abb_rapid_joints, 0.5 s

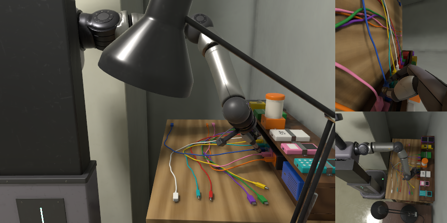R joints 129 82 -82 87 -61 81 -15, -17 -620 46, -1 -59 -81, 100 -3 1, 4, tips 13 28 104, 13 53 105, 6 37 53, -9 36 47. Torso joints 827. Base. Camera -808 -350 392, 96 1 -28, 0 -100 -1
MoveAbsJ [128.9,82.5,-82.0,86.8,-60.6,81.3,-15.3], vmax, fine, tool0;
g_MoveTo 4.2;
Set_thumb [13.2,28.3,104.1];
Set_index [13.0,52.8,105.0];
Set_middle [5.9,37.4,53.1];
Set_ring [-8.6,35.6,47.1];
Set_torso [827.4];
Set_base [0.0,0.0,0.0];

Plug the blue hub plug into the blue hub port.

MoveAbsJ [128.8,83.8,-81.8,83.9,-61.0,80.4,-13.8], vmax, fine, tool0;
g_MoveTo 0.0;
Set_thumb [17.2,62.3,85.1];
Set_index [20.1,19.1,85.4];
Set_middle [4.9,37.4,53.4];
Set_ring [-8.6,35.7,47.0];
